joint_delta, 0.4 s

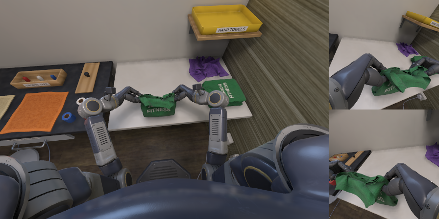R joints -15 3 24 110 46 -76 14, 453 -76 956, -2 79 -62, 100 0 -3, 3, tips 14 34 126, 22 52 126, 5 52 126, -12 47 120, -27 49 110. L joints -50 9 62 112 41 -82 13, 455 68 972, -2 -79 -61, -100 0 3, 3, tips 13 -35 125, 21 -53 126, 5 -53 127, -11 -43 119, -28 -49 109. Torso joints 620. Base. Head -6 60. Camera 99 -7 1464, 50 -5 -87, -11 -99 0

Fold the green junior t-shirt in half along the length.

R514592499425447415549497t508551471i496471484m500485492r500499499l500500500 L587629464416394394493497t508450471i497529485m500516491r500500500l500500500 B500500500
